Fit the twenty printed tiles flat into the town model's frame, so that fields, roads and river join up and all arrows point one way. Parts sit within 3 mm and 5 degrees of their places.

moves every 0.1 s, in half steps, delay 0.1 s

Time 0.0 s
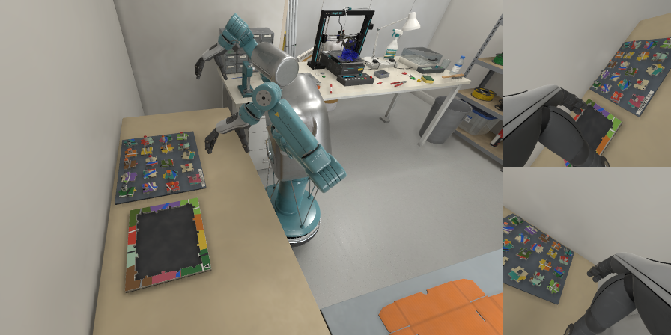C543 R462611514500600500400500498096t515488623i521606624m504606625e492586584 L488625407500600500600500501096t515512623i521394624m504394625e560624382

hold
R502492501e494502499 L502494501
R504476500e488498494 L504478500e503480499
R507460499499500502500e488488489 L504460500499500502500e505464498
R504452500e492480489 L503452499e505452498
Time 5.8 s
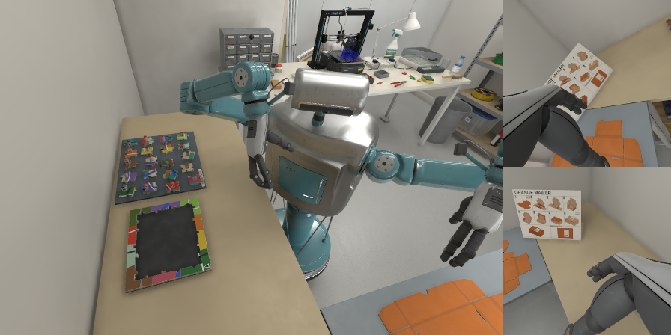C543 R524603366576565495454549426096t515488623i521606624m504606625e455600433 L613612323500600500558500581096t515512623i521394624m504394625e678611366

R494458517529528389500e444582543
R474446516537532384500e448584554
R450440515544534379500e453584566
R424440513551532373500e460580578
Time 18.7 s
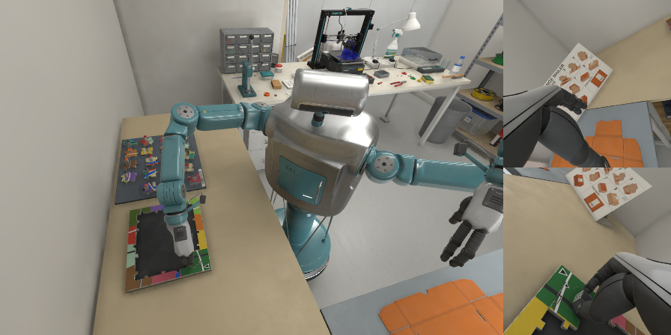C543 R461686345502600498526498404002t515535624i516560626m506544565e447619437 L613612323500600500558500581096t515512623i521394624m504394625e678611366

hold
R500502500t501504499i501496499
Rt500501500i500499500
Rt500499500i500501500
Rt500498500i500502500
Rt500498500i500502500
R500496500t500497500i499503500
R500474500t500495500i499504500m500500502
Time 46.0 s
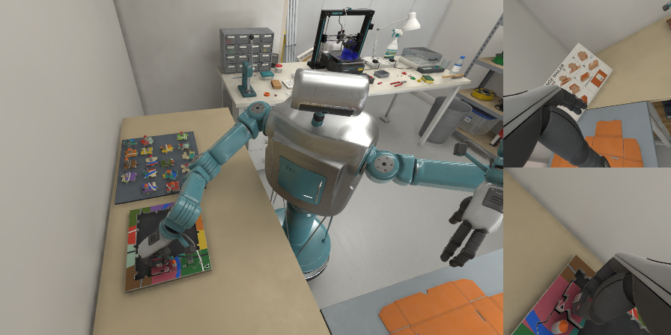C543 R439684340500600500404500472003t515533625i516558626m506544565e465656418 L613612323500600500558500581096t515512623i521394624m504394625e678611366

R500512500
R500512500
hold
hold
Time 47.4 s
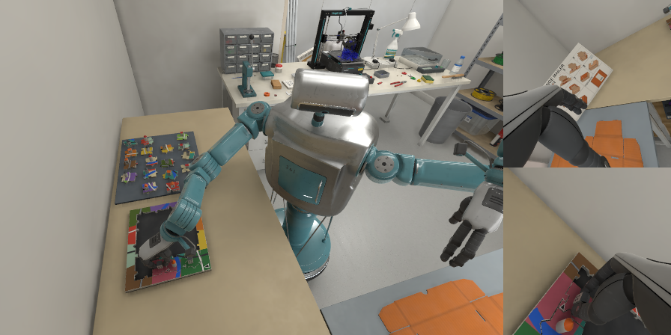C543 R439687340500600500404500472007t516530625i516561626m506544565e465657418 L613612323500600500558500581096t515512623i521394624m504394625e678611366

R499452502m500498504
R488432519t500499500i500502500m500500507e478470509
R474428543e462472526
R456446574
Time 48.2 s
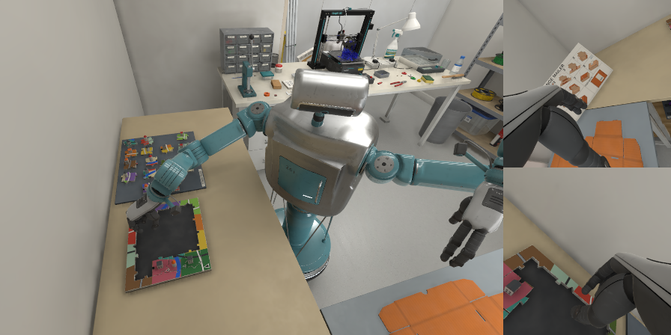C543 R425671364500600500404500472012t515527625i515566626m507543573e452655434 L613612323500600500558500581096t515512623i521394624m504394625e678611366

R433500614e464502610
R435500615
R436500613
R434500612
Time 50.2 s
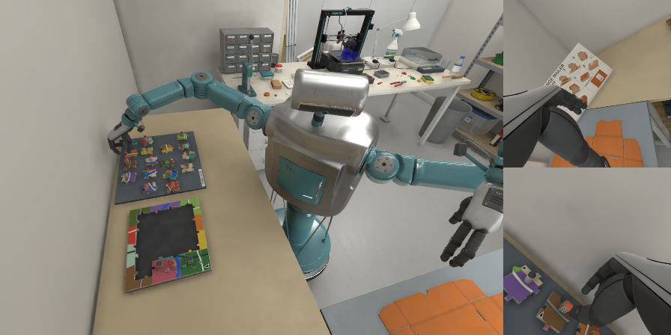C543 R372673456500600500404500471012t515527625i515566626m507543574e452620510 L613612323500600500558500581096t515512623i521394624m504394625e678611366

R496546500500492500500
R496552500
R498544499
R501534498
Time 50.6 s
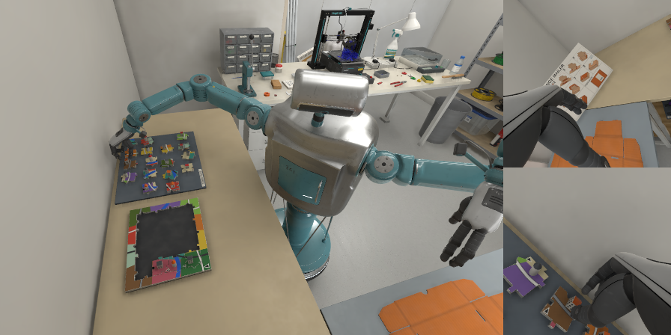C543 R372681456500600500405500468012t515527625i515566626m507543574e451623509 L613612323500600500558500581096t515512623i521394624m504394625e678611366

R502524501
R500512500
R500504500
hold
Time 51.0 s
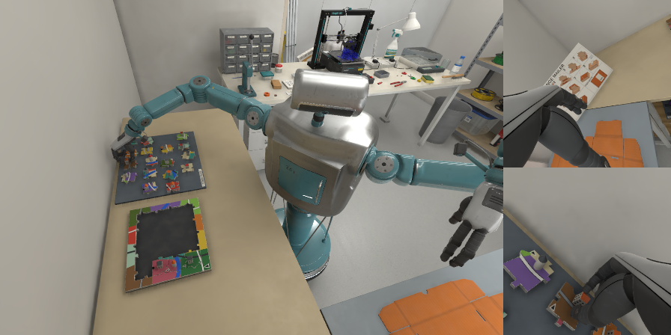C543 R372686456500600500405500468012t515527625i515566626m507543574e451624509 L613612323500600500558500581096t515512623i521394624m504394625e678611366

hold
Rt500504500i500496500
Rt500506500i501494500
Rt500506500i501493500
Rt500506500i501493500
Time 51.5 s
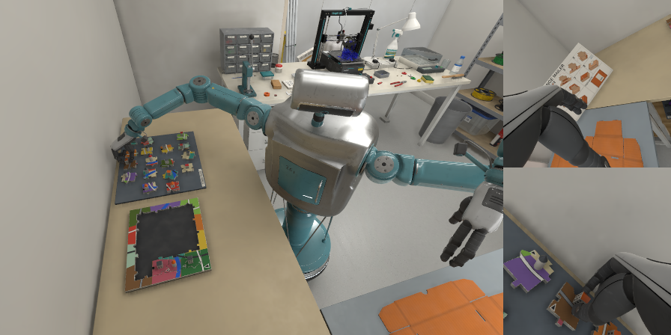C543 R372686456500600500405500468006t515532625i516562626m507543574e451624509 L613612323500600500558500581096t515512623i521394624m504394625e678611366

Rt499506500i500494500
Rt500502499i500497499
Rt501506497i501493497m500500499
Rt501507497i501492497m500500497
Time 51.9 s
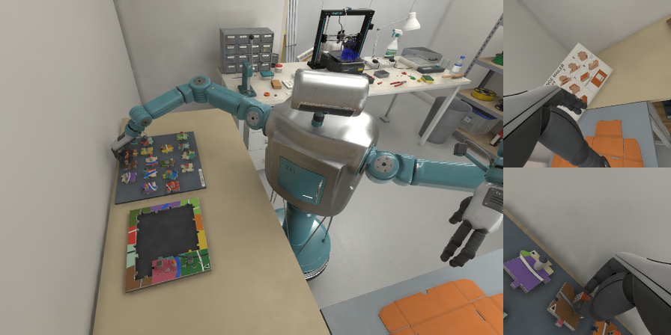C543 R372686456500600500405500468002t515534625i516559626m507543574e451624509 L613612323500600500558500581096t515512623i521394624m504394625e678611366

R500496500t500509498
R500476500m500500497
R502452496m500500497
R510436480t501508498m500500497
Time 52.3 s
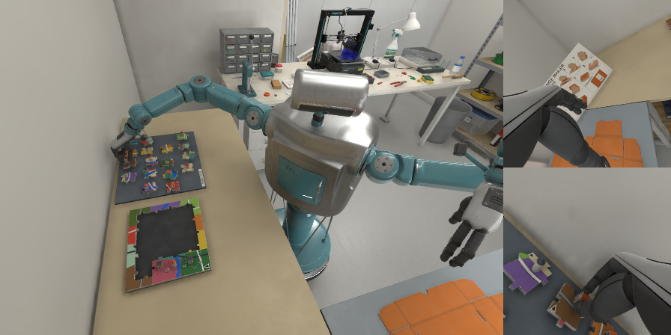C543 R372683456500600500405500468001t515535625i516558626m507543570e451624509 L613612323500600500558500581096t515512623i521394624m504394625e678611366

R520432456
R534452425m500500497
R544478406500502500500e474620453
R546492396e472618427
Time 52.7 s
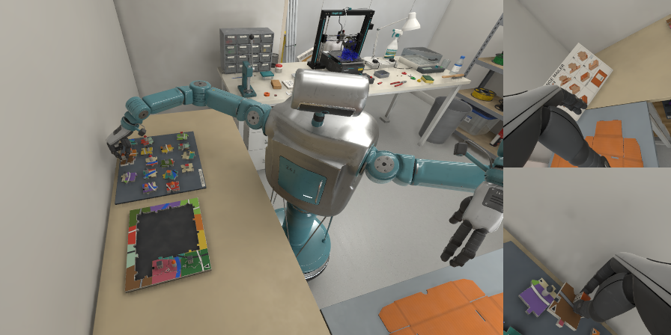C543 R377671444500600500405500468001t515535625i516558626m507544567e449628507 L614612323500600500558500581096t515512623i521394624m504394625e678611366

R548494388500502500500m500501498
R552498385
R552500385
R552502385
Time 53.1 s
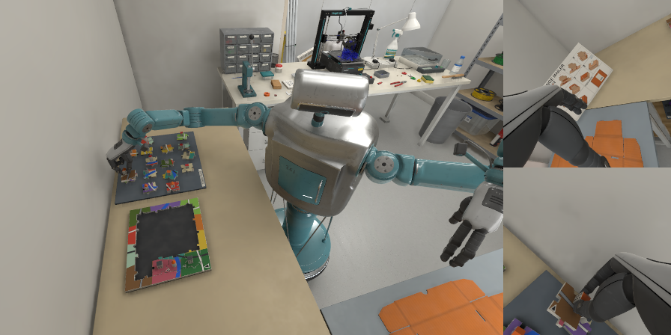C543 R388670421500600500405500469002t515535625i516558626m507545565e444648490 L613612323500600500558500581096t515512623i521394624m504394625e678611366

R552500385497502501500
R551500387
R551502387
R551502387
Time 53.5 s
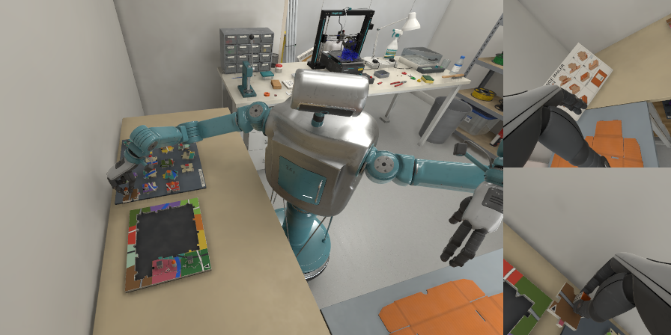C543 R398670396500600499405499470002t515535625i516558626m507545565e442654469 L613612323500600500558500581096t515512623i521394624m504394625e678611366

R551500387
R551500387500502500500
R551502387
R551502387e536478404
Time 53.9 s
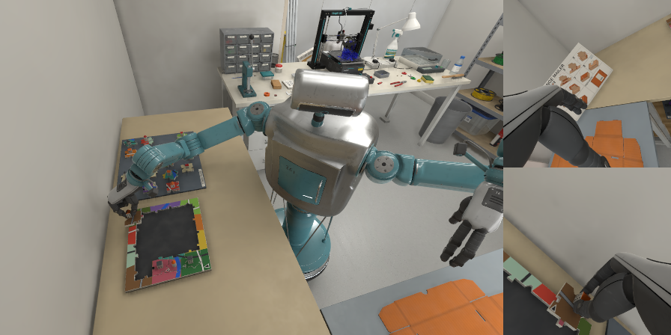C543 R410670368500600499404500471002t515535625i516558626m507545565e448654440 L613612323500600500558500581096t515512623i521394624m504394625e678611366

R550500389e541472406
R549506390497500501500e551472409
R546516396497502501500e557474415
R535534422e549486440
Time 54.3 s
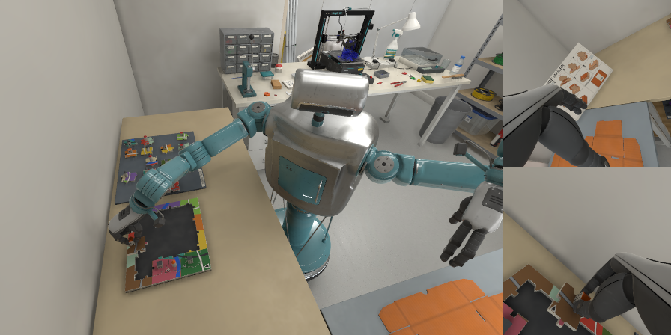C543 R421672345500600499404500472002t515535625i516558626m507545565e459648421 L613612323500600500558500581096t515512623i521394624m504394625e678611366

R523550451
R509552478
R503546495
R500528500
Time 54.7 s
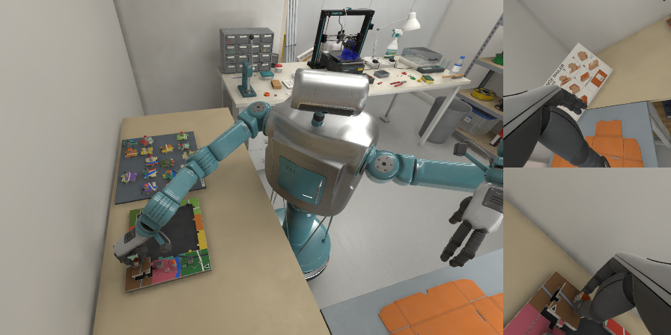C543 R424681338500600499404499472002t515535625i516558626m507545565e463648416 L613612323500600500558500581096t515512623i521394624m504394625e678611366

hold
hold
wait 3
R499500502
hold
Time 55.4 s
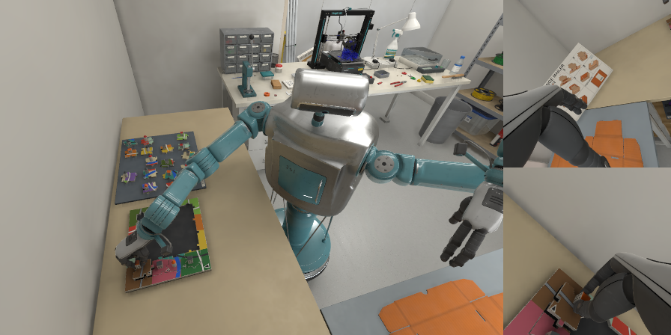C543 R424683338500600498404499472002t515535625i516558626m507545565e463650417 L613612323500600500558500581096t515512623i521394624m504394625e678611366

hold
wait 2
R503502499500502500500
R503504499
R501508498
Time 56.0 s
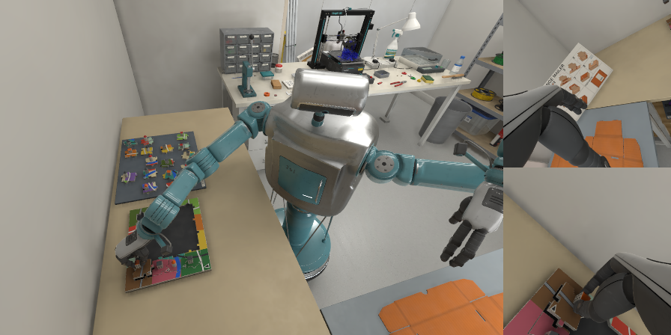C543 R424683338500600498404499472002t515535625i516558626m507545565e464651416 L613612323500600500558500581096t515512623i521394624m504394625e678611366

R500512500
R500512500
R500510500
R500510500
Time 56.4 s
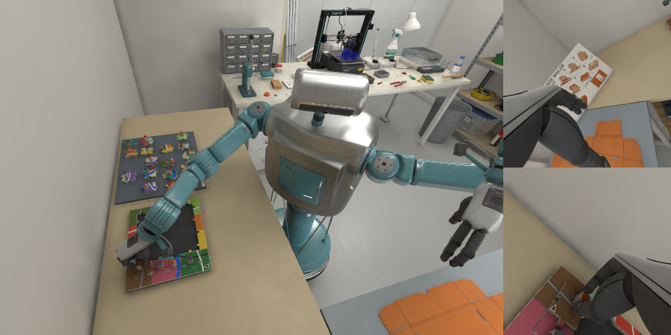C543 R424685338500600498404499473002t515535625i516558626m507545565e464652416 L613612323500600500558500581096t515512623i521394624m504394625e678611366

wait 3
R500502500t501504499i501496499
R500504500t500501500i500499500
Rt500499500i500501500
R500502500t500498500i500501500
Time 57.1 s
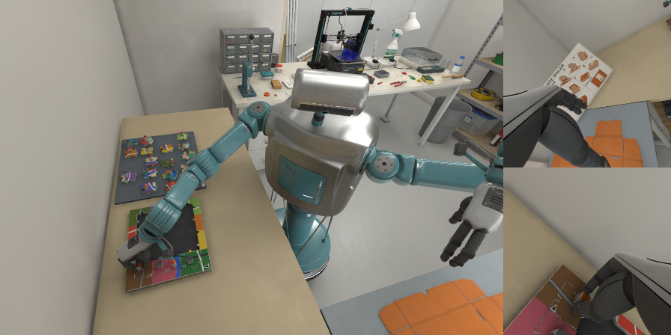C543 R424687338500600498404499473003t515534625i516559626m507545565e464652417 L614612323500600500558500581096t515512623i521394624m504394625e678611366

Rt500498500i500502500
R500494500t500497500i499503500
R500472500t500493499i499507499m500499503
R498448504500502500500t500495499i499505499m500499505
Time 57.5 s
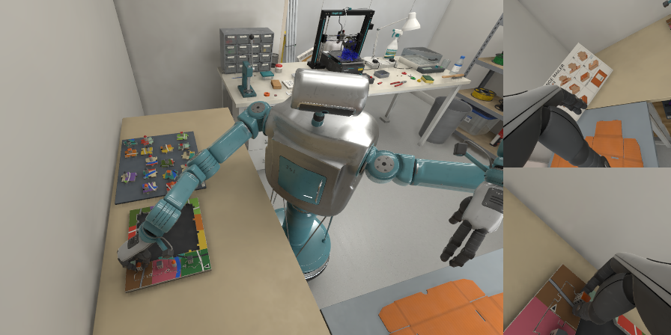C543 R424686338500600498404499473007t515531625i515562626m507545565e464652417 L613612323500600500558500581096t515512623i521394624m504394625e678611366

R494432526500508500500m500500504
R485430555501516498500i500501500m499501504
R475450588501522498500m499501503
R470476612500528500500m500500502e448522572
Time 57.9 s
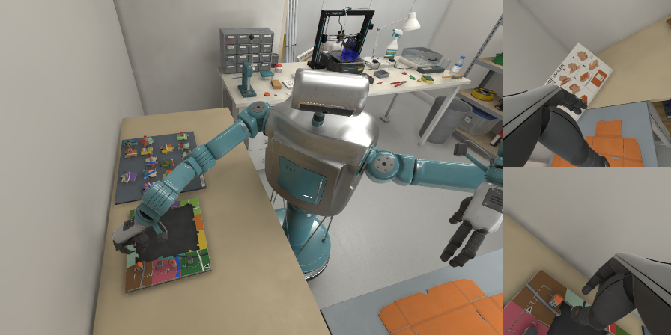C543 R422672346500600498402499481013t515527624i515566625m506544570e461649419 L613612323500600500558500581096t515512623i521394624m504394625e678611366

R465494626500530500500m500500502
R464500628503528499500m500500502
R464502628503526499500e460516592
R466502629503526499500m500500502e451484610
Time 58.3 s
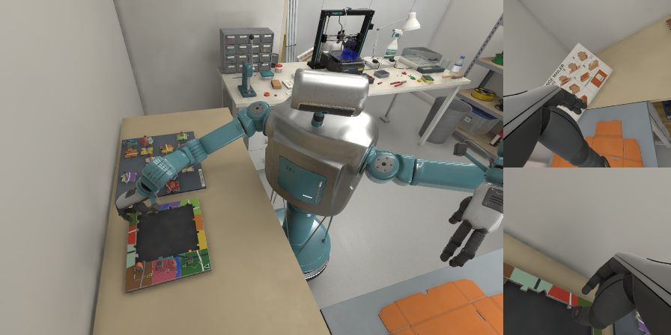C543 R415670372499600498400499501013t515527624i515567625m506544573e450654436 L613612323500600500558500581096t515512623i521394624m504394625e678611366

R466502629501526498500e450458620
R466502629501528498500e463456620
R464502628501528498500e479466613
R464500628501526498500e491476605
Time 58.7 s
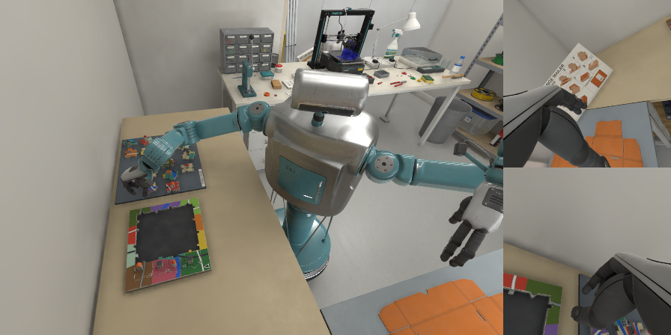C543 R408670400499600498402499521013t515527624i515567625m506544574e441649461 L613612323500600500558500581096t515512623i521394624m504394625e678611366

R466500629502526496500e500480601
R467500627503526499500e508476598
R465500626503526499500e514470595
R465500626501526498500e521460596
